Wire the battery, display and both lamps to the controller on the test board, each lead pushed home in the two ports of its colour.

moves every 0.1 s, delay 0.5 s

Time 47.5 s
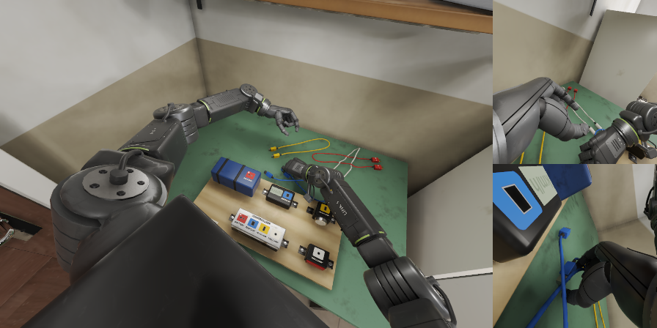C554 R546656354511590541420483557021t511518604i513565605m505537562r492534553l482532549e572602253 L542615371540550423410509458015t513480605i513441605m505464562r492466555l482467549e458581339 E540553

Ri500498500
Ri500497500m500500499
Rt504493500
R501499497
R501496497t504493500e504496501
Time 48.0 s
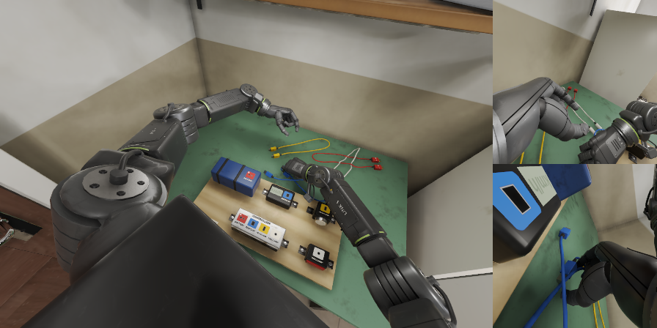C554 R546656354511590541420483557022t512517604i512566605m505536563r492534555l482532550e572601253 L542615371540550423410509458015t513480605i513441605m505464562r492466555l482467549e458581339 E540553

R500491498e509493502
R500484498e514488503
R500477498t499502500i500497500e518485503
R500472498t498512499i501490498m500500498r500500499l500501499e519484503
R500469498t497501500i500501500m500500499
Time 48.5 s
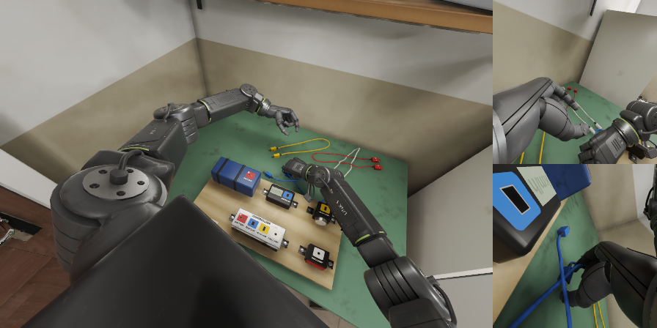C554 R546656354511590541419483557023t513514604i513564605m505536562r492534555l482532550e572601253 L542615371540550423410509458015t513480605i513441605m505464562r492466555l482467549e458580339 E540553

R500468498t498502500i500503500m500500501r500500501l500500501
R500474498m500500501
R500483498
hold
hold
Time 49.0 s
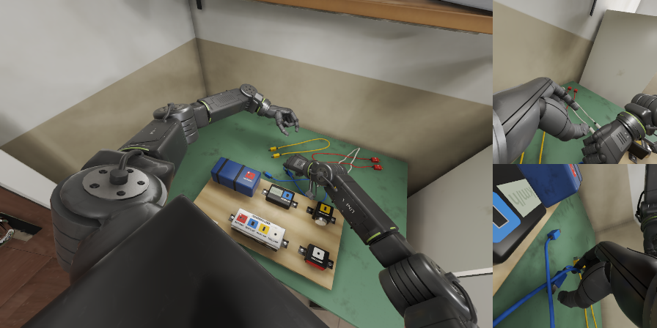C554 R546650354511590541420483557022t514513604i513560605m505536562r492534555l482532550e577598253 L541615371540550423410509458015t513480605i513441605m505464562r492466555l482467549e457581339 E540553

hold
hold
R495497497502500506500t500504500i500497500
R490496496503500512500t500505500l500500499
R488495496505502518500t501513498i501488498m500500498r500500498l501501498
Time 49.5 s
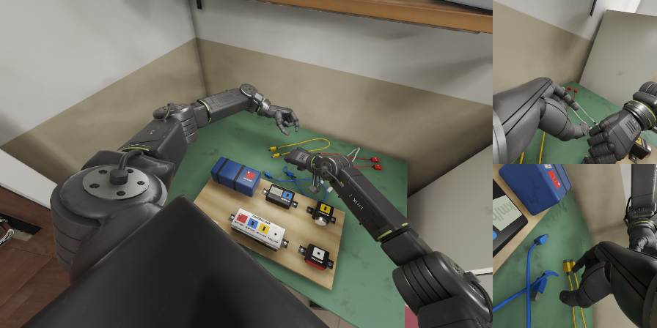C554 R546642354511590541420483557022t512515604i513563605m505536562r492534556l482532550e582594253 L541615371540550423410509458015t513480605i513441605m505464562r492466555l482467549e457580339 E540553

R489496496506503522500t500502500i500498500m500501500r499500500l501500500
R490496496506504525500t501508499i501493499m500500499r500500499l501500500
R490497496506505526500t499495501i499504501m500500501r500500501l500500501
R490497496505507526500m500500501
R490497496505509525500
R490497496504510525500t500498500
